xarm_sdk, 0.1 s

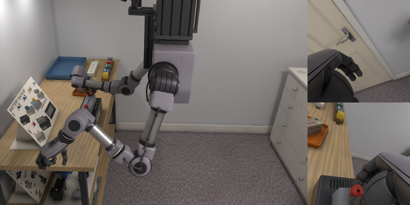R 482 -496 152, 0 0 -100, -52 -85 0, 18, tips 15 31 124, 22 65 126, 5 63 125, -12 43 56, -28 40 51. L 470 349 281, 0 0 -100, -96 -26 0, 60, tips 15 -9 124, 24 -84 125, 5 -84 125, -11 -40 66, -27 -37 59. Base. Camera 110 1257 1099, -3 -87 -50, -100 1 4
right.set_servo_cartesian([481.5, -496.2, 152.0, 180.0, -0.3, -31.3])
right.set_gripper_position(158)
right.move_thumb(15.1, 31.3, 124.0)
right.move_index(22.1, 65.0, 125.8)
right.move_middle(5.0, 63.3, 125.3)
right.move_ring(-11.8, 42.7, 55.5)
right.move_little(-27.8, 40.4, 51.0)
left.set_servo_cartesian([469.5, 349.1, 281.2, 179.8, 0.2, -74.8])
left.set_gripper_position(530)
left.move_thumb(15.0, -9.3, 124.0)
left.move_index(23.9, -84.0, 125.2)
left.move_middle(5.0, -84.3, 124.8)
left.move_ring(-11.3, -39.8, 65.9)
left.move_little(-27.0, -37.2, 59.4)
base.move(0.0, 0.0, 0.0)

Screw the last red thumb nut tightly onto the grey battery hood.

right.set_servo_cartesian([480.6, -495.4, 151.5, 179.9, 0.2, -28.9])
right.set_gripper_position(164)
right.move_thumb(15.6, 31.2, 123.9)
right.move_index(22.0, 65.0, 125.2)
right.move_middle(5.0, 63.4, 124.6)
right.move_ring(-11.6, 42.2, 55.9)
right.move_little(-27.4, 39.9, 51.3)
left.set_servo_cartesian([469.3, 349.5, 281.3, 179.7, 0.2, -74.8])
left.set_gripper_position(532)
left.move_thumb(15.1, -9.1, 124.0)
left.move_index(24.3, -84.2, 125.2)
left.move_middle(5.0, -84.5, 124.8)
left.move_ring(-11.5, -39.6, 66.3)
left.move_little(-27.2, -37.2, 59.5)
base.move(-0.1, -0.2, 0.0)
